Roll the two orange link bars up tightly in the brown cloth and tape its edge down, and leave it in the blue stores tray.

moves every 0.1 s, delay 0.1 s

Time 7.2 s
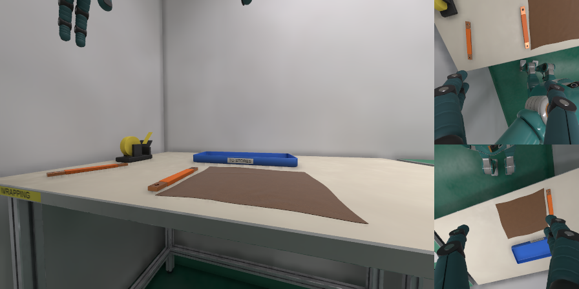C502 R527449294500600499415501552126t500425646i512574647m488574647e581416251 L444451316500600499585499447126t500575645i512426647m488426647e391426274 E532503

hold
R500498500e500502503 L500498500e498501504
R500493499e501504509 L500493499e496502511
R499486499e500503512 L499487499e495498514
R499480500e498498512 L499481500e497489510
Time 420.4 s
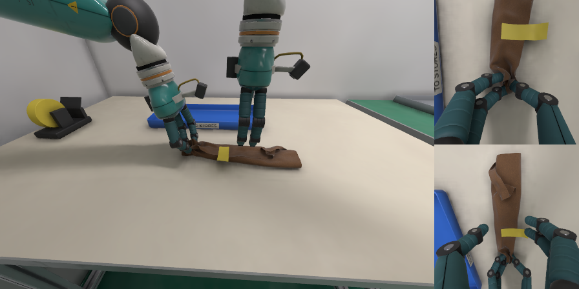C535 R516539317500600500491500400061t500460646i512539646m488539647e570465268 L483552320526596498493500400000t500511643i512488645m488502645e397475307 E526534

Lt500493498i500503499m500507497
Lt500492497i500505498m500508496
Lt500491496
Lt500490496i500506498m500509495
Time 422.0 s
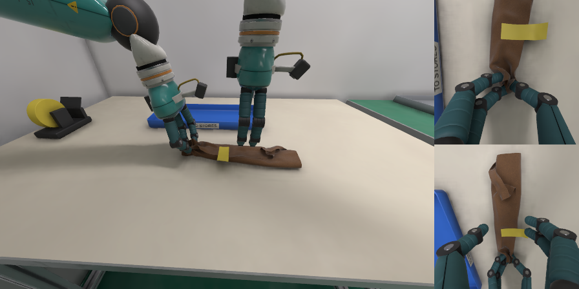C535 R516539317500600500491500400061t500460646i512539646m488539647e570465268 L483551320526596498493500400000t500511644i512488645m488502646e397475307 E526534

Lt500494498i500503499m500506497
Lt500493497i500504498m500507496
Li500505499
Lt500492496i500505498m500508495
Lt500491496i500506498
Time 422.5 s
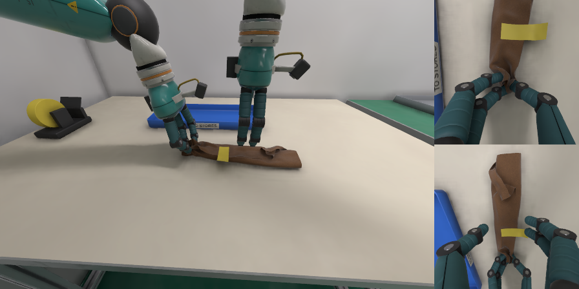C535 R516539317500600500491500400061t500460646i512539646m488539647e570465268 L483551320526596498493500400000t500510644i512488645m488502646e397475307 E526534

Lt500490496m500509496
Lt500490495i500507497m500510495
R500499500 L500500501t500489495i500508497
R499496499 L500495500t500488494m500511494
R498493498 L501491500t500487494i500508497m500512494
R498492497 L501488500i500506497m500512493
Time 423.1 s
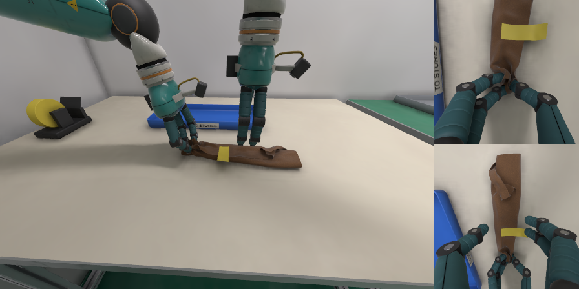C535 R516538317500600500491500400061t500460646i512539646m488539647e570464268 L483551320526597498493500400000t500510644i512491644m488502646e397475307 E526534

R499493497 L501488500t500488495i500503499m500511494
R499494498 L501488500t500492497i500499501m500508496
R498494498 L501488500t500490495i500501500m500510495
R498494498 L501487500t500487493i500504498m500513493
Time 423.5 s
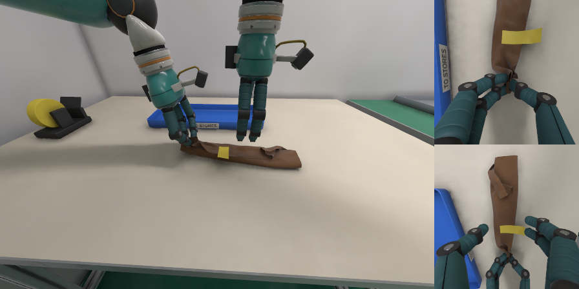C535 R515535316500600500491500400061t500460646i512539646m488539647e571462268 L484546320526597498493500400000t500509644i512494643m488501646e397473307 E526534

R498493497 L501487500t500484492i500506497m500515492
R498493497 L501488500t500482490i500507497m500517490
R498493498 L501488500t500482490i500507497
R498493498 L501488500t500481489m500518489
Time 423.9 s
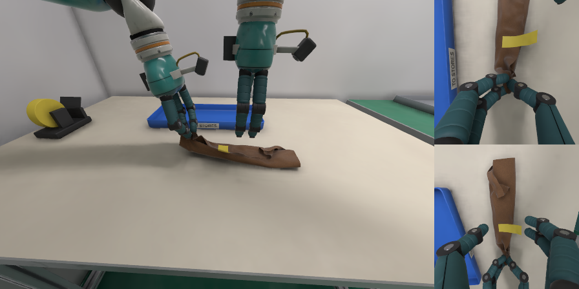C535 R514532315500600500491500400061t500460646i512539646m488539647e571460268 L484540320526597498493500400000t500508643i512497642m488501646e397470307 E526534

R499495498 L501490500i500506497
Lt500480488m500519489
L500498500i500505497m500520488
Lt500480488
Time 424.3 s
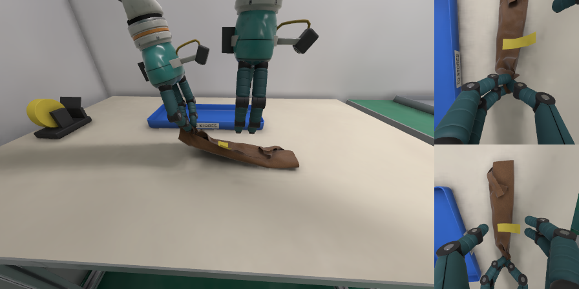C535 R514530315500600500491500400061t500460646i512539646m488539647e571460268 L485537320526597498493500400000t500507643i512499641m488501646e397469308 E526534

R500500500
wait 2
R500500501501501503500t500498500i500502500m500502500 L501496500
R500499502501502507500 L502493500
R502499502501502509500i500502500 L502491499
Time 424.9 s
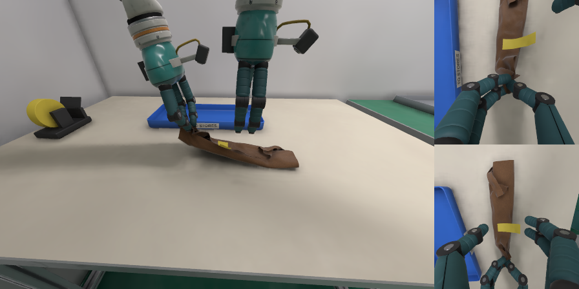C535 R514530315498600500490500400062t500460646i512539646m488539647e572460268 L485537320526597498493500400000t500507643i512499641m488501646e397469308 E526534

R501499501501502509500 L502491499
R501500501501502508500 L501491500
R500500502501502508500 L501491500
R501500502501502509500 L502491500
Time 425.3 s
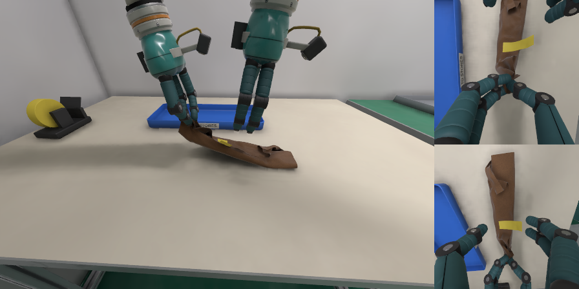C535 R514530316486599502487500401065t500458646i512540646m488540647e578463266 L485533320526597498493500400000t500507643i512499641m488501646e398467308 E526534

R501499502502502509500 L502491499
R501499502502502508500e513504494 L502491499
R501499502501501507500 L501492500
R501500501500501505500 L501495500
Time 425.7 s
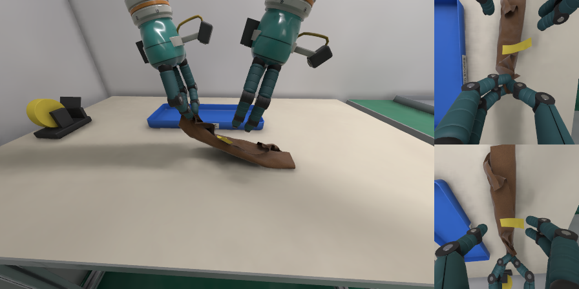C535 R514529316474596505484501401065t500458646i512540646m488540647e584465263 L486529320526597498493500400000t500507643i512499641m488501646e398466308 E526534

hold
hold
hold
hold
R498504503499499500500t500502500i500498500m500498500
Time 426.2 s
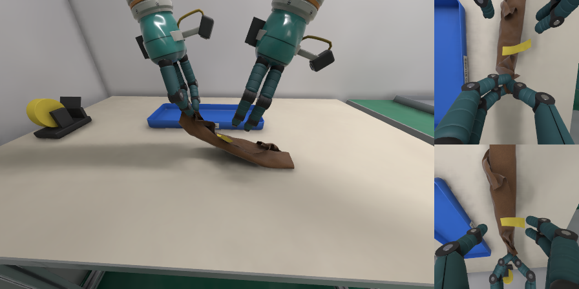C535 R514529317470595505483500401065t500458646i512540646m488540647e586466262 L487528320526597498493500400000t500507643i512499641m488501646e398466308 E526534

R496509505497497500500t500508500i500494500m500494500
R494512505496497500500t500503500i500497500m500497500
R494511505496497500500t500509498i500493499m500493499
R495510504497497500500t500498500i500501500m500501500
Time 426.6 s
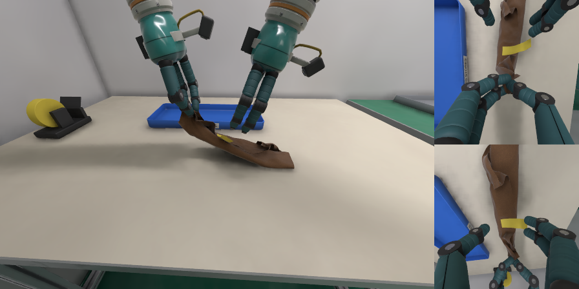C535 R513532318469595501486496401057t500463646i512537646m488537647e582469264 L487528320526597498493500400000t500507643i512499641m488501646e398466308 E526534

R496510504497498501500
R497509503
R497508503
R498506503
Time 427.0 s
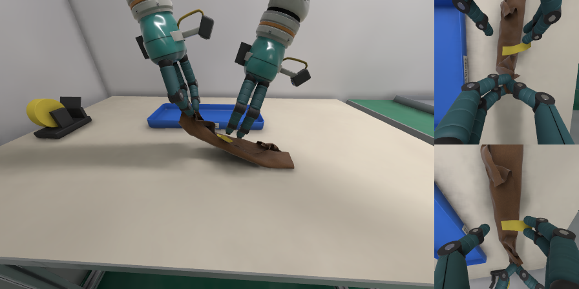C535 R511537320469595495489492401058t500462646i512537646m488537647e576473266 L487528320526597498493500400000t500507643i512499641m488501646e398466308 E526534

R497507502
R497507502
R498507502
R498506501
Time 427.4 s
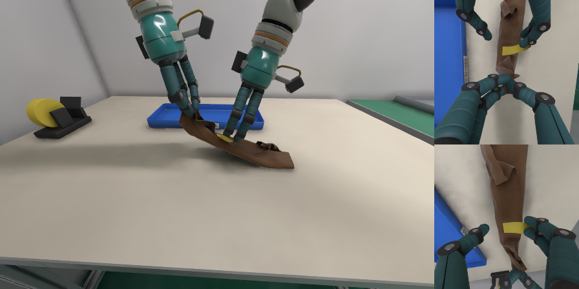C535 R510539321469595496489492401059t500461646i512537646m488537647e575474266 L487528320526597498493500400000t500507643i512499641m488501646e398466308 E526534

R498505500
R498504499
R498504498
R498504498
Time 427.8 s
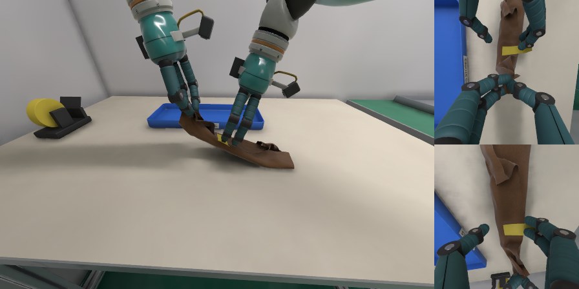C535 R509541321469595496489492401059t500461646i512537646m488537647e574475266 L487528320526597498493500400000t500507643i512499641m488501646e398466308 E526534

R499504498
R499505498
R499505498
R498504499
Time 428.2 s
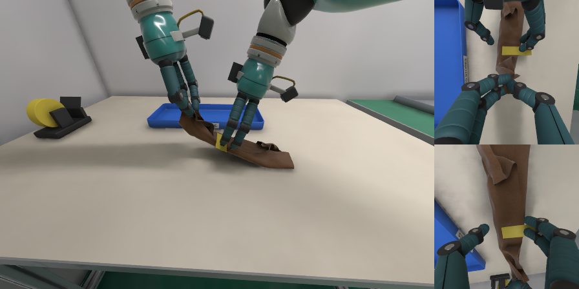C535 R508543320469595496489492401059t500461646i512538646m488537647e574476266 L487528320526597498493500400000t500507643i512499641m488501646e398466308 E526534

R498504500
R498505500
R499505500
R499504500
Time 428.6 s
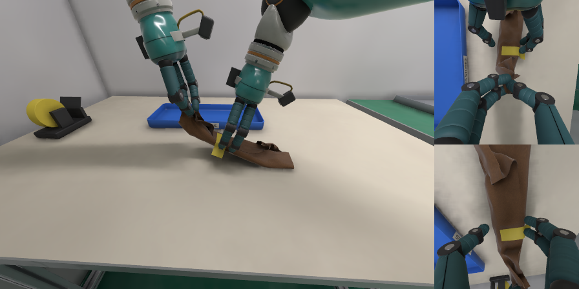C535 R508545320469595496489492401059t500461646i512538646m488537647e573478266 L487528320526597498493500400000t500507643i512499641m488501646e398466308 E526534

R499504500e497498501
R499503501e498497501
Re499499501
hold
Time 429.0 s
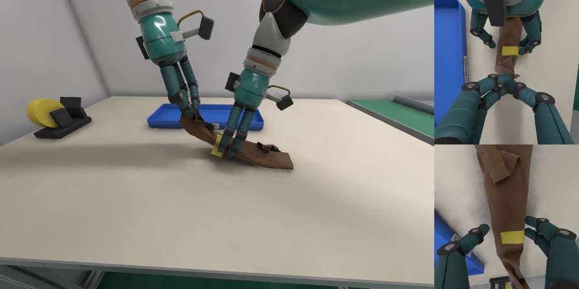C535 R507547320469595496489492401059t500461646i512538646m488538647e572477266 L487528320526597498493500400000t500507643i512499641m488501646e398466308 E526534

hold
hold
hold
hold
R499501500504501499500
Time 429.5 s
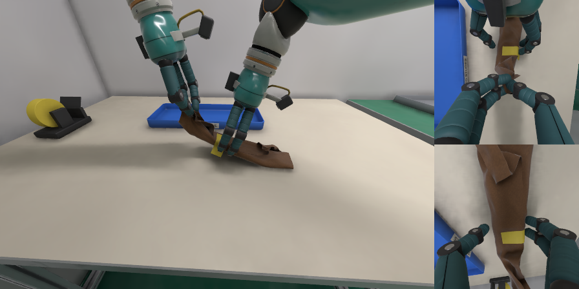C535 R507547320469595496489492401060t500461646i512538646m488538647e573477266 L487528320526597498493500400000t500507643i512499641m488501646e398466308 E526534

R498502501509503498500
R498501502513504497500
R499500502515505497500
R499499502516505498500
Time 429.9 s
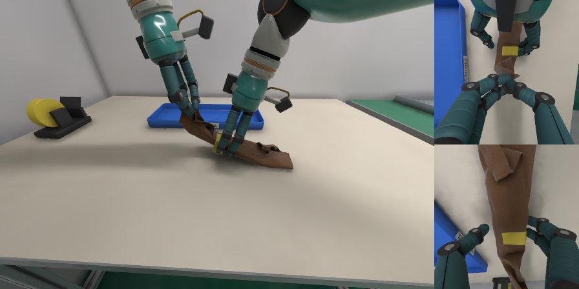C535 R507547321472595510485506401060t500461646i512539646m488538647e577475265 L487528320526597498493500400000t500507643i512499641m488501646e398466308 E526534

R499498502516505498500
R500498502516505498500i500498500
R500498502515505498500
R500498503513504498500
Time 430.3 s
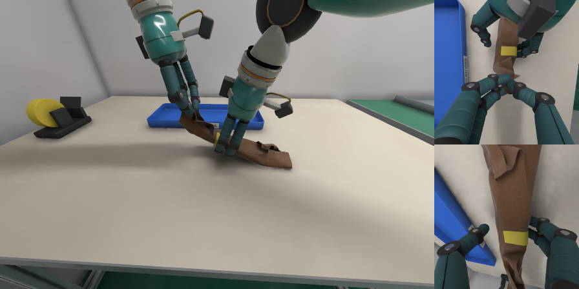C535 R506547322476592532479527406060t500461646i512539647m488538647e581473264 L487528320526597498493500400000t500507643i512499641m488501646e398466308 E526534

R500498504510503499500i500497500
R501499504508503499500
R502500504506502499500
hold
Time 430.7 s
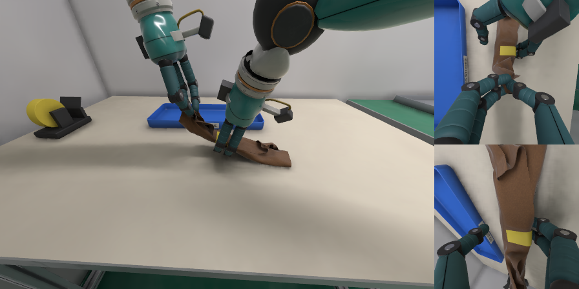C535 R507546324480586548474542413060t500461646i512539647m488538647e582474263 L487528320526597498493500400000t500507643i512499641m488501646e398466308 E526534

R500500501501500500500i500497500
R500499500
hold
hold
